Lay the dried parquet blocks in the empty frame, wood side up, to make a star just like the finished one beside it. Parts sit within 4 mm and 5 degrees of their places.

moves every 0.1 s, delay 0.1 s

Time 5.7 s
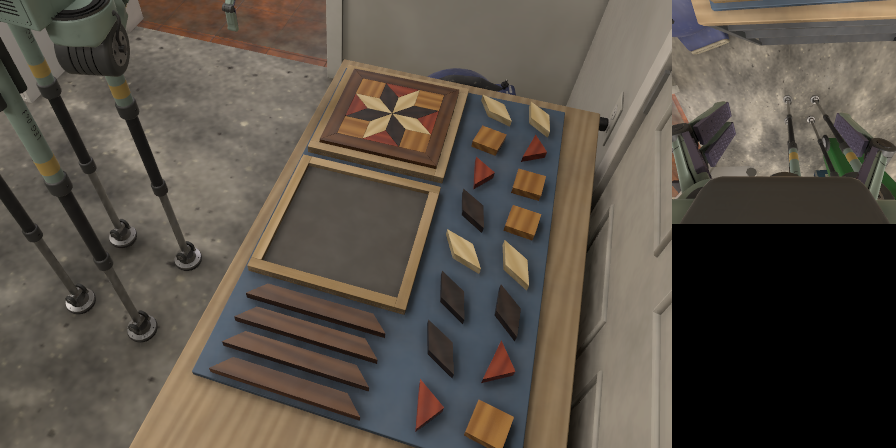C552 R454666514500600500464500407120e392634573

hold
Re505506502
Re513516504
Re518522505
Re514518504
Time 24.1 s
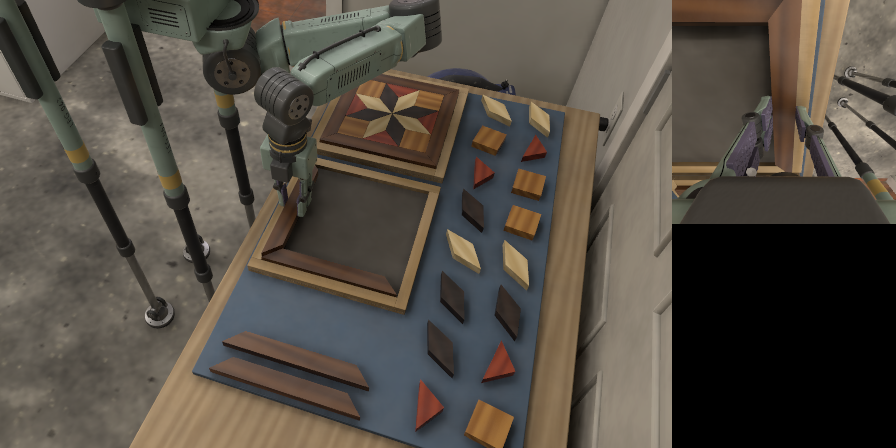C552 R479706422500600500405500531029e536657490

R499505500
R499504500
R499503500
R499503500500500500510
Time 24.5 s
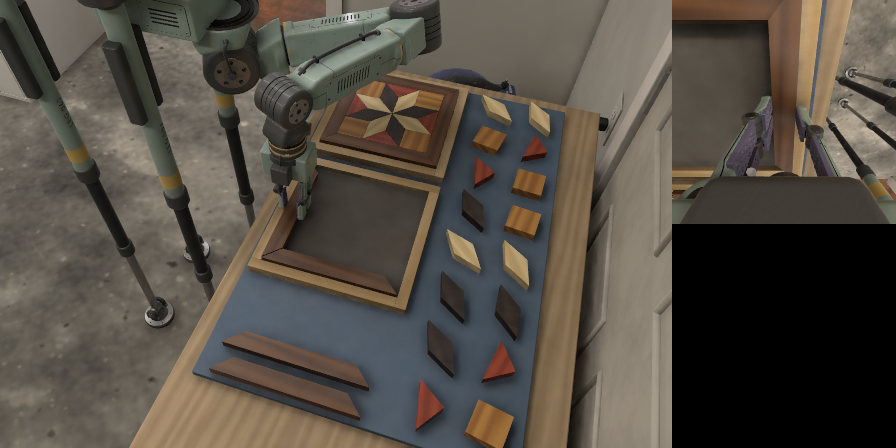C552 R478708422500600500405500531029e537659490

R500501500500500500504
R500500500
hold
hold
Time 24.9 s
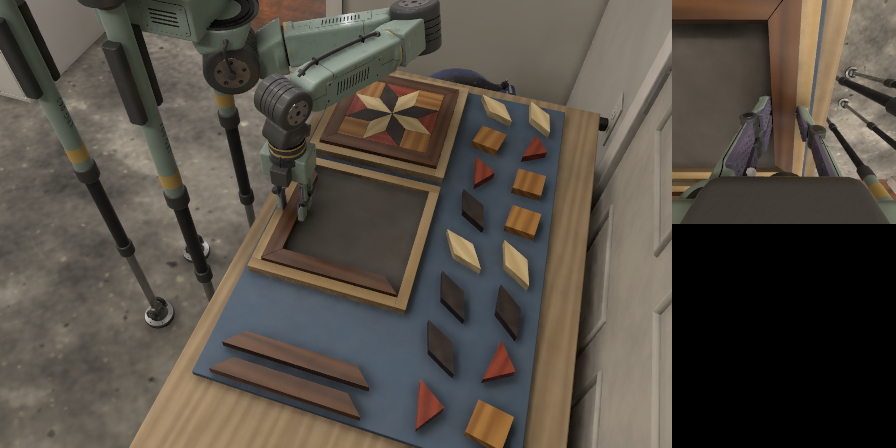C552 R478709422500600500405500531033e537659490

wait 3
R500495500500500500492
R500489500500500500503
R500483498500501500500
R500481494500504500500
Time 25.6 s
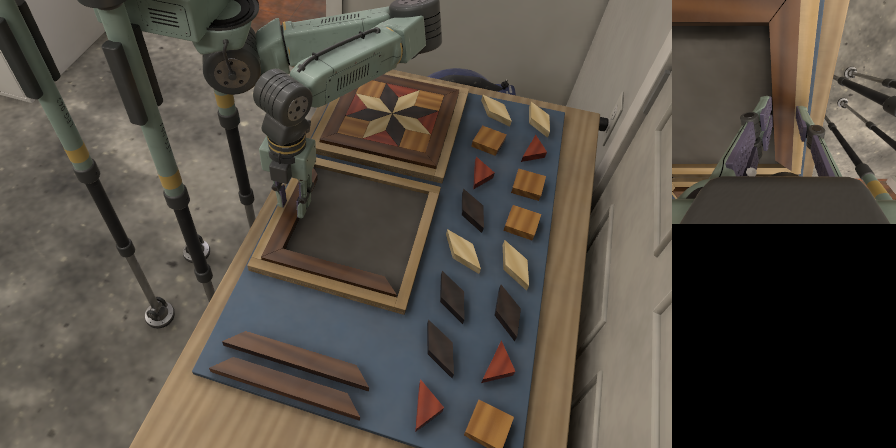C552 R478706422500600500405500531034e536658490

R501485484500510500500
R502491473500516500500
R503497460500524500500e497492465
R503500450500530500500e494486460
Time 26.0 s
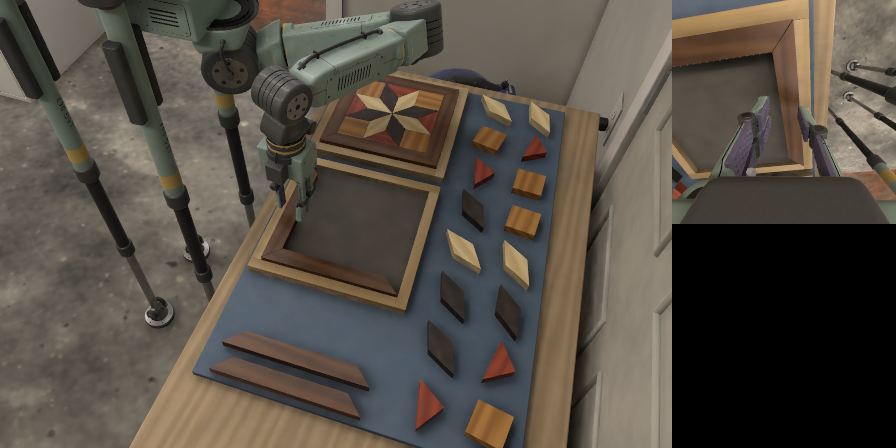C552 R479700413499600500412499547036e536656483

R503500444500533500500e493494454
R503500441499535500500e492505451
R504500441499535500500e489507451
R504500441499536499500
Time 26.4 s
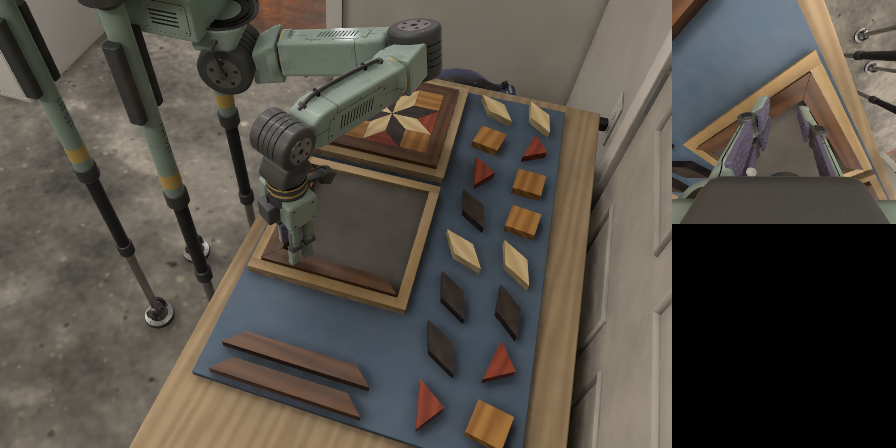C552 R480700390499600501444499583036e534654464

R504501440499537499500
R503501440499536500500
R504503442499535500500e479503459
R503504445498533500500
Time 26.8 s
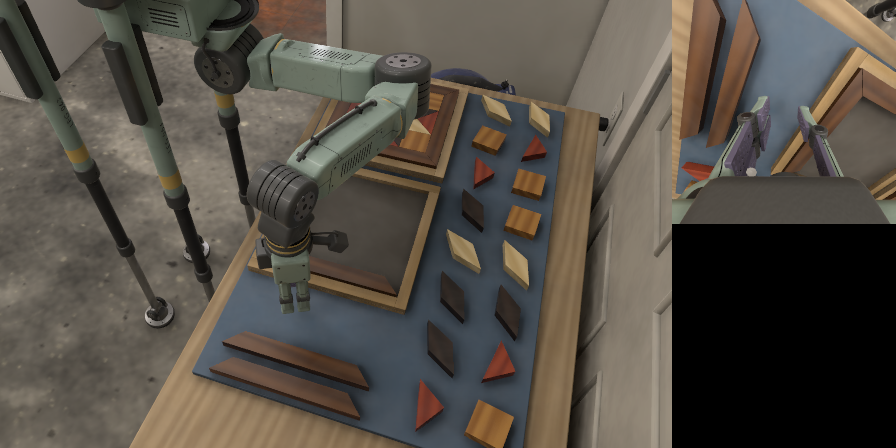C552 R482700365499600502492498600036e527658444

R503505456498527499500
R502507466498521499500
R502507480499512499500
R501507490499506500500
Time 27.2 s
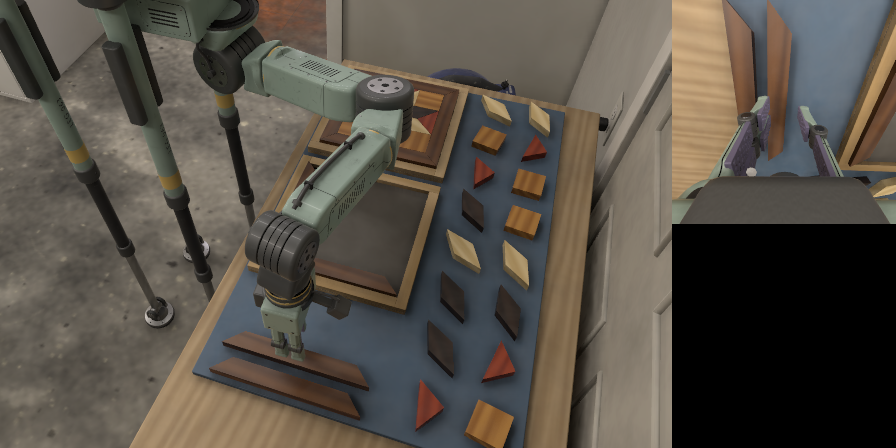C552 R483702349500600501528499596036e519659430

R501506496
R501505499
hold
R500501500
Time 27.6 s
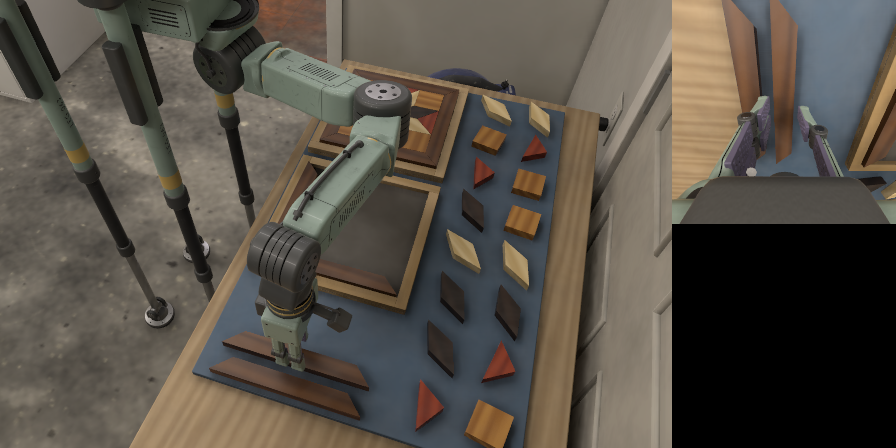C552 R483705347500600500531500595036e518661429

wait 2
R500505500
R500509500
R500511500
R499510500
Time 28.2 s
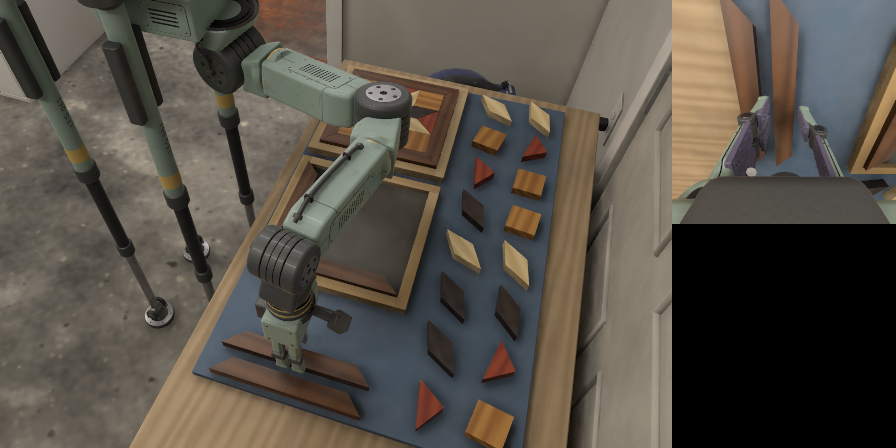C552 R483707347500600500531500595036e518662429

R499509501e501500501
R500506500e501500501
hold
R500501500
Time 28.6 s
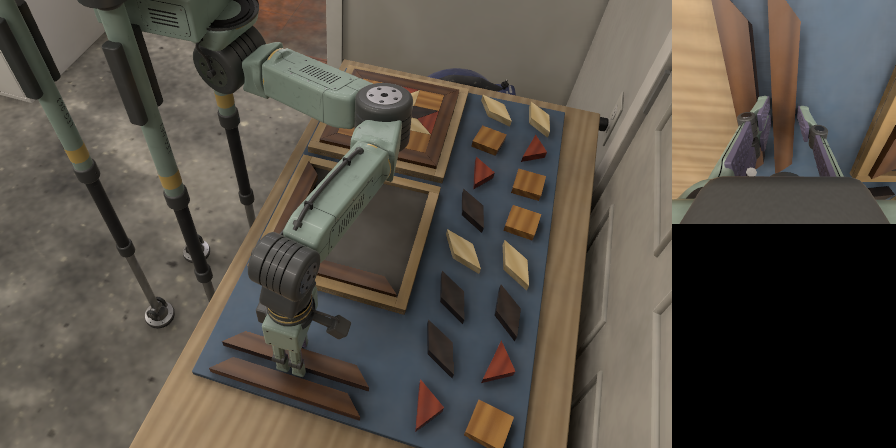C552 R483710347500600500531500595036e518663429

hold
R500500500500500500489
hold
hold
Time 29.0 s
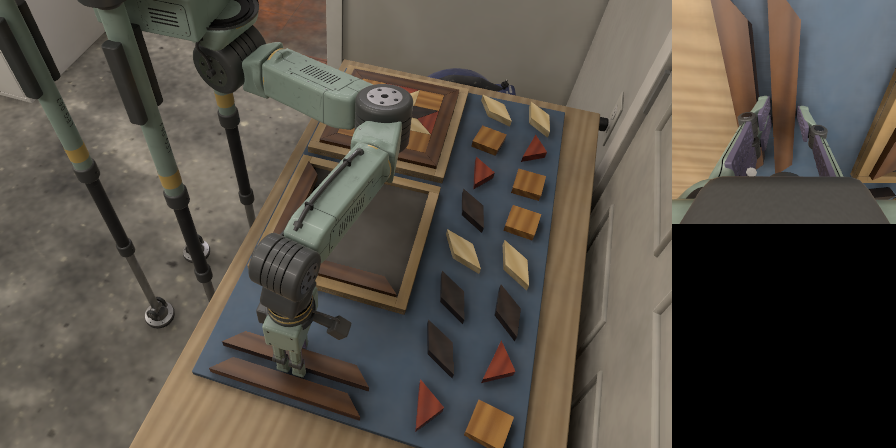C552 R483710347500600500531500595032e518663429

hold
hold
hold
R500494500
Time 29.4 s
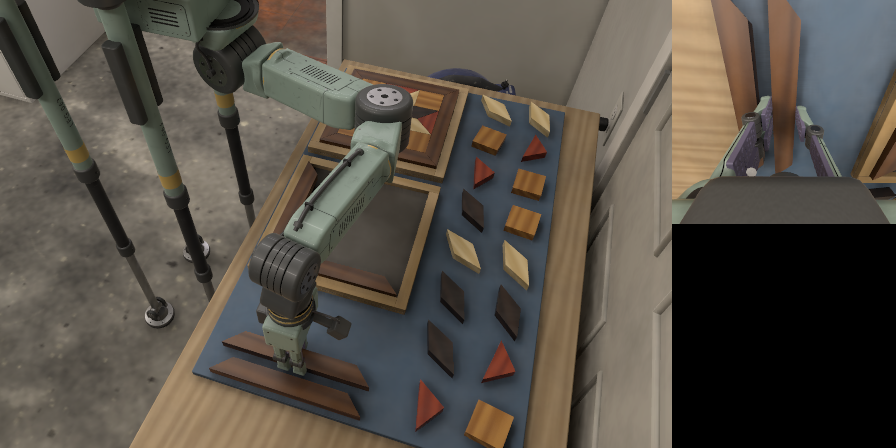C552 R483710347500600500531500595029e518663429

R500487500
R500479500
R500475501
R503478504500497499500
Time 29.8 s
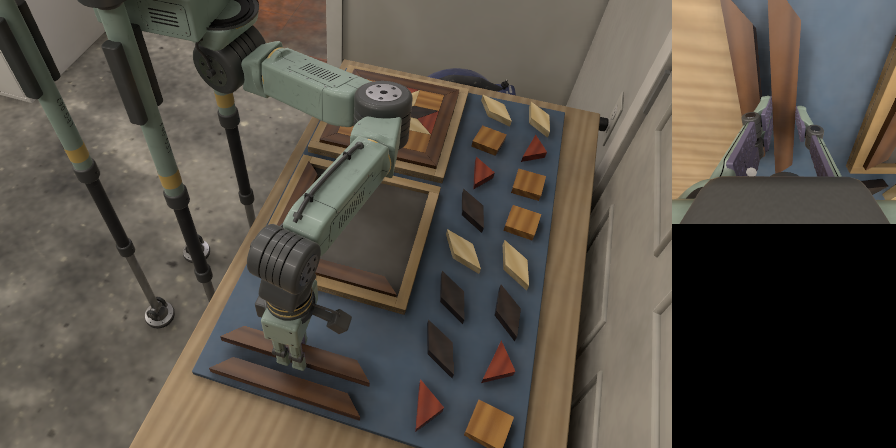C552 R483704347500600500531500595029e518661429

R507485508500493499500e504490508
R515493518500486500500e512492518
R523497528500479501500e520488533
R533499539500470501500e524484544
